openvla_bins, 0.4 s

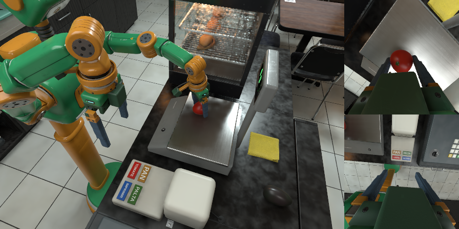R -136 30 499, -1 65 76, -32 72 -62, 80. L 116 -23 852, 18 57 80, 46 67 -58, 61. Camera 767, 1 -65 -76

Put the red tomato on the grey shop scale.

128 128 128 128 128 128 255 128 131 132 128 128 128 188
